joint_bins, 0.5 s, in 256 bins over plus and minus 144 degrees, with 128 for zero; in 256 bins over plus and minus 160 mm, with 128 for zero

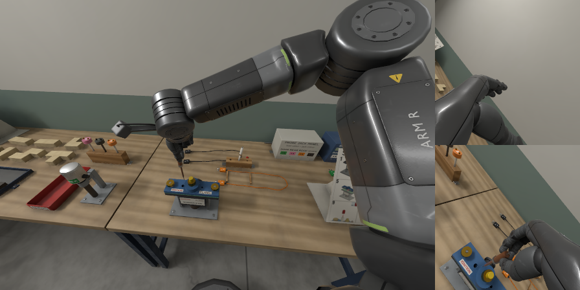R joints 130 14 -114 108 85 -67 94, 441 10 1104, -2 -1 -100, 100 1 -2, 2, tips 14 38 124, 24 58 125, 6 52 125, -10 43 56, -22 42 51. L joints 25 120 34 141 -113 50 -20, 332 186 1447, 71 -70 -8, -70 -68 -19, 96, tips 15 12 123, 21 -106 124, 4 -106 125, -13 -107 122, -28 -104 102. Torso joints 325. Base. Head -15 38. Camera 83 -20 1428, 75 -21 -63, -26 -97 1

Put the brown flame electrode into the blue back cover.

126 126 127 128 126 128 132 0 128 124 130 129 130 129 128 130 130 128 128 128 128 128 128 128 128 128 128 128 128 128 255 128 128 128 128 128 128 128 128 128 128 128 128 128 128 128 128 128 128 128 128 128
